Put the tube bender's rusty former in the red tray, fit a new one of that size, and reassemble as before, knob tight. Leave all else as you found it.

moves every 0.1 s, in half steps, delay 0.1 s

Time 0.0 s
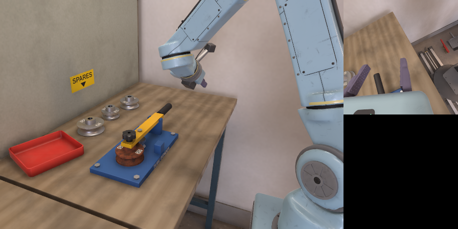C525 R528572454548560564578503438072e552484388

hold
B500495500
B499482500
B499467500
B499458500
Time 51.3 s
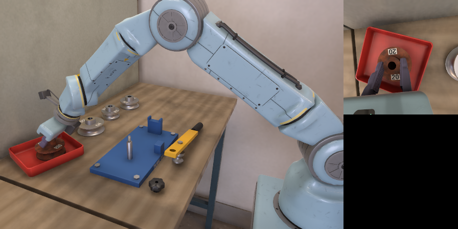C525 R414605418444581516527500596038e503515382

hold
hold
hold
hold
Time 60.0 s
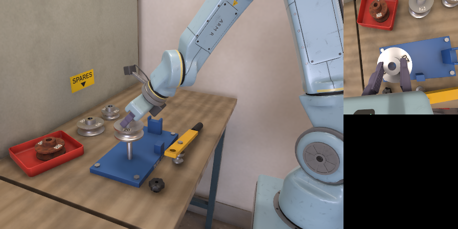C525 R474584410440577523535500594035e555481394

R501520498
R503520499
R501516498
R501514498
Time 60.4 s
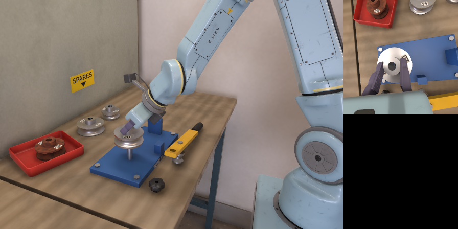C525 R474589410440577522534500594035e552484400

R501514498
R503512499
R503512499
R501512498
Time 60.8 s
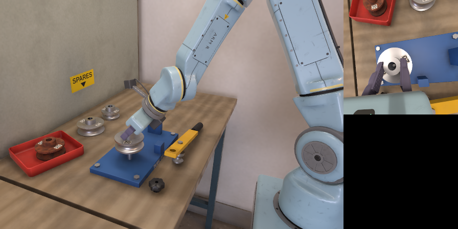C525 R474593410440577522534500594035e550486403

R501512498
R501512498
R501512498
R501514498
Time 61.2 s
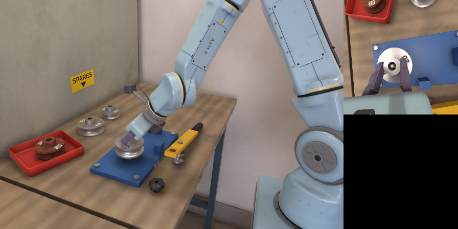C525 R474597410440577522534500594035e548489407

R501512498
R501512498
R501512498
R503512499
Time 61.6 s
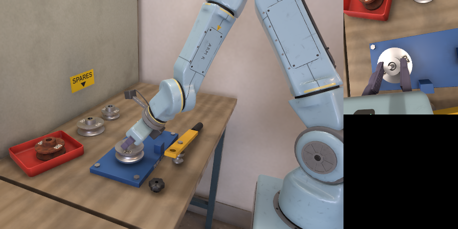C525 R474601410440577522534500594035e545491410

R503512499
R501506498
hold
hold
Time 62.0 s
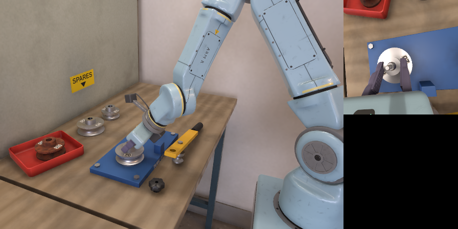C525 R474602410439576522534500594035e544493412

R501496498
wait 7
R500500500500500500518
hold
hold
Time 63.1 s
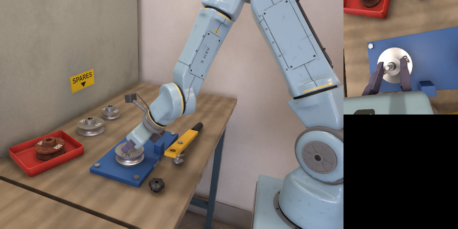C525 R474602410440577522534500594042e544493412

hold
hold
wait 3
R503486506
R507466513
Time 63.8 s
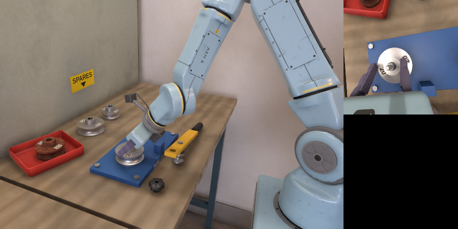C525 R474602410440577522534500594053e545492411

R505436512
R502416505504498498500
R502432501512486491500
R502462504521474484500
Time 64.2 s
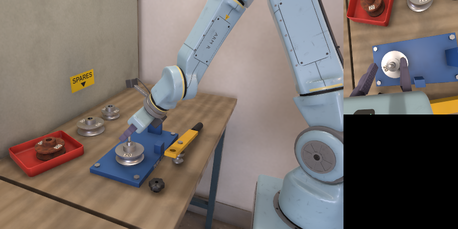C525 R475590412440577522534499594053e553484401

R504480509525468480500
R505480507527466481500
R504486505523470483500
R504494505521472484500
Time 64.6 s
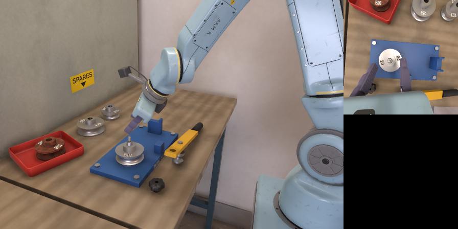C525 R476583413446581523507477597053e553479384

R503496502518474485500
R505496503518476485500
R504496505517476487500
R502498504517474487500
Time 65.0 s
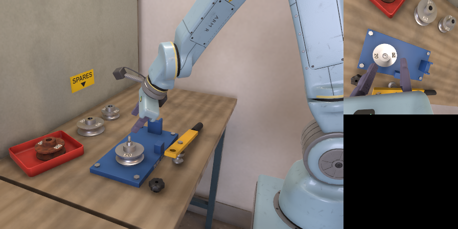C525 R476582414450583524485464592053e550478376

R504498505522470482500
R506498501529454473500
R509496500537436463500
R512498502541424456500
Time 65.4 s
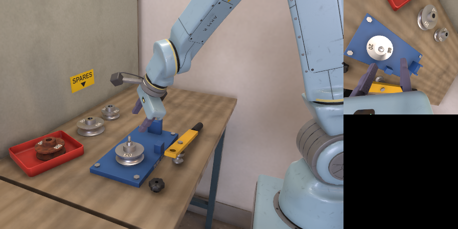C525 R477581414455586526459455579053e548479371

R516502500542414450500
R521506496540410449500
R524506495537408447497
R530508496532406447500
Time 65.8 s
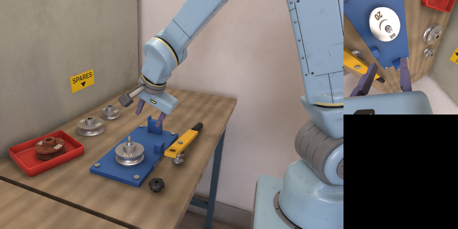C525 R481581414471591530407466512053e546479365

R534510496527406444500
R540508498523406444500
R542508499520404445500
R546506503514404443500
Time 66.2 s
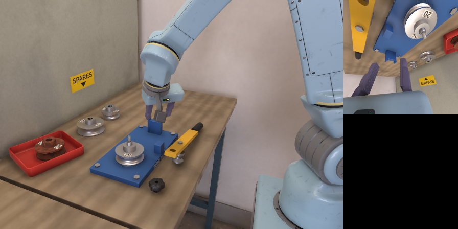C525 R489583413487594533419510442050e547479367

R547504506509408443500
R549502507505412446500
R550500510503414446500
R549500514499416449500
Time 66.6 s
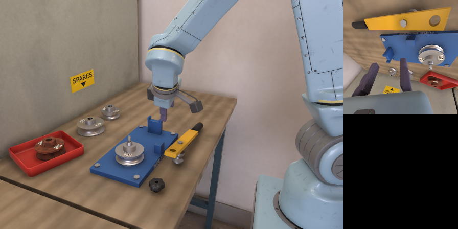C525 R500584415503593536485536408050e550478370

R551506520495414449500
R555514524492412449500
R558528531488406452500
R561540534486406455500
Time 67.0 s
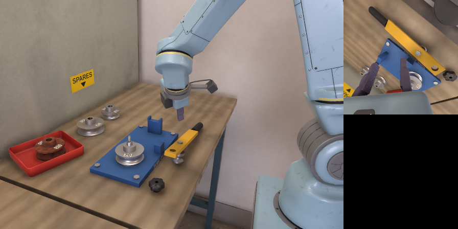C525 R510585419513592538548527417050e551478373

R552540534488422464500
R536534525491442474500
R520520514493468487500
R507504504498490496500
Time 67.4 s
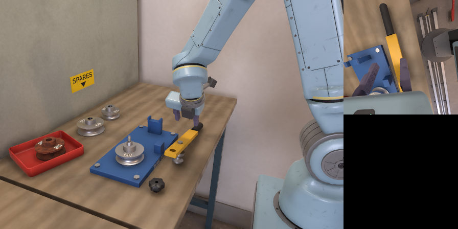C525 R521594426516591538592500461050e549479379

hold
R498500499
R498506499
R500524500
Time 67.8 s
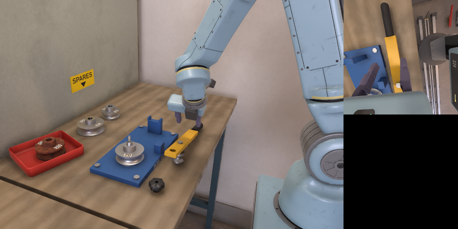C525 R522594426516591538593500463050e549479379

R502542501
R500550500
R497548501
R492542502
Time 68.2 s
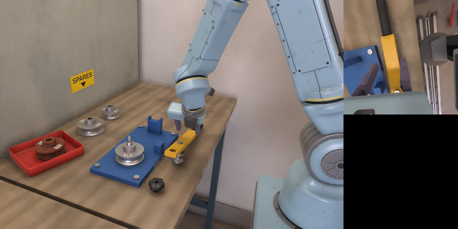C525 R522603426516591538593500462050e538484381

R488534505
R491518504
R496506502
hold
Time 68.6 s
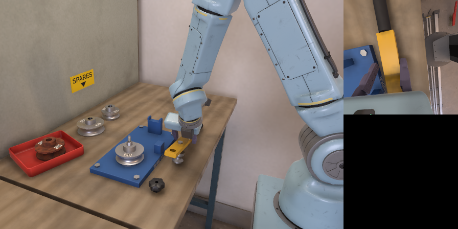C525 R520609427516591538593500462050e533488382

R500500500500500500460
R500500500500500500460
R500500500500500500460
R500500500500500500461
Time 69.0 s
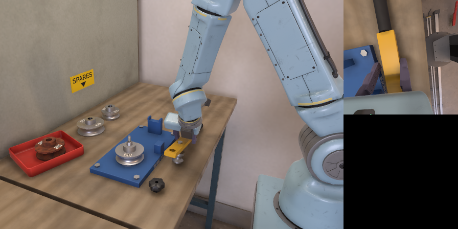C525 R520609427516591538593500462033e533488382

hold
hold
hold
hold
R500468500503500499500
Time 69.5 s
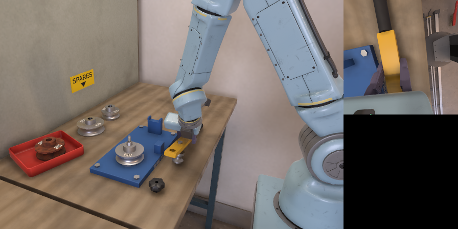C525 R520609427516591538593500462032e533488382

R495436502506500497500
R478408511517500494500
R455400518527500490500
R423428526521500491500
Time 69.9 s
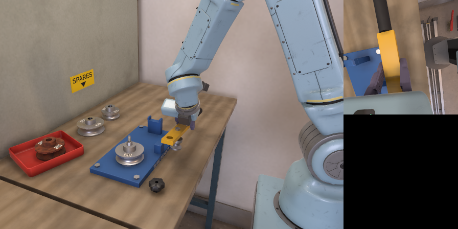C525 R517595428519587546593500462032e541483378

R402464532512500495500
R395494535
R408504528502500501500
R442518518
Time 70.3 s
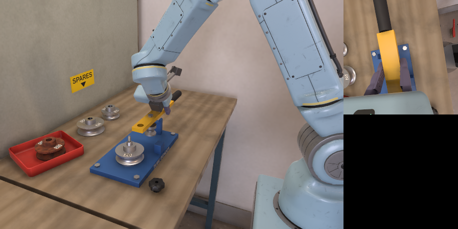C525 R494589436523582553592499462032e531488379

R475530507
R495520502e480514495
hold
R499498497
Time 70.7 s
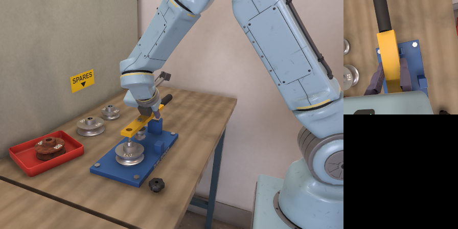C525 R491593437522582553592499462032e526492379

hold
R500500500
R500506500
R500514500502500501500
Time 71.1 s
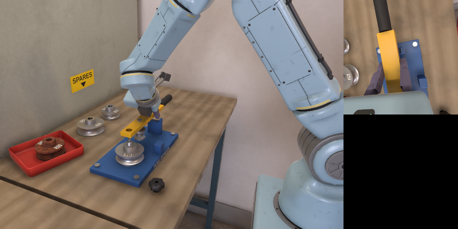C525 R491594437522582553592500462032e526492379

R500518500
R501518498
R501516498
R500518500
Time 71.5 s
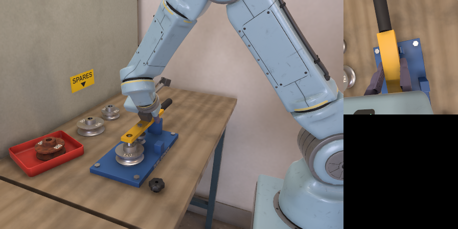C525 R491598436522582554593500462032e523494379

R500518500
R500516500
R498508499
hold
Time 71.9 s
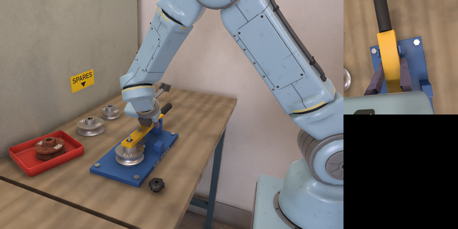C525 R491602437522582553592500462032e521496379

hold
R500498500
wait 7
R500500500500500500517
hold
hold
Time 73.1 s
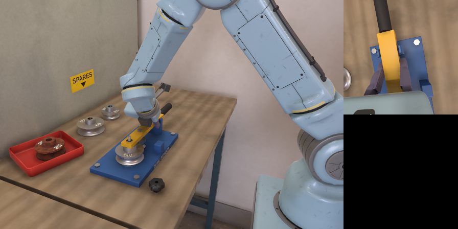C525 R491602437522582553593500462038e521496379

hold
hold
hold
R506486497
R513470493
